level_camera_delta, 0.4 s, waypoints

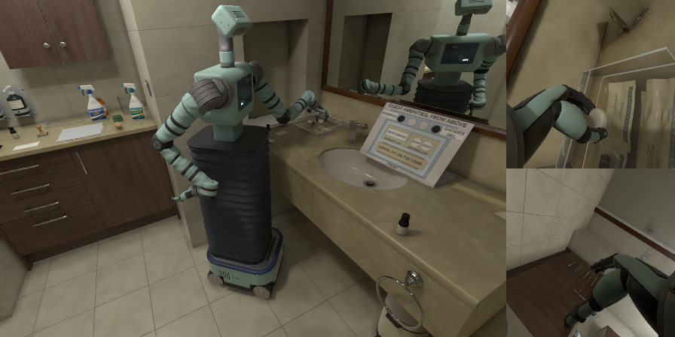R -399 734 1054, -48 34 81, -81 18 -55, 81, tips 13 -10 103, 18 89 104, 3 90 105. L 432 619 1689, 4 97 26, -100 3 5, 36, tips 13 -15 104, 17 -63 106, 4 -64 105. Base. Camera 1028, -3 50 87, 100 6 0

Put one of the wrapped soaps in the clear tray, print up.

R500500500t500500500i500500500m500500500 L500515499500500500485t501492499i500506499m500502500 B500500500
